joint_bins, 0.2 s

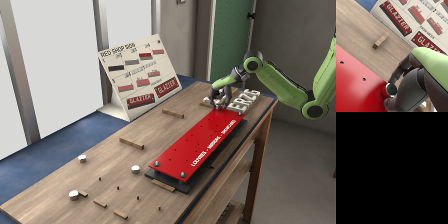R joints 5 9 123 -93 14, 475 -208 68, 0 0 -100, 98 -22 0, 14, tips 11 27 124, 18 68 125, 7 45 70, -10 41 62. Torso joints 739. Base. Camera 408 878 579, 22 -86 -45, -97 -25 1

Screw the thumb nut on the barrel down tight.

128 128 128 128 128 16 121 132 128 134 124 128 128 128 128 128 128 128 128 128 128 128
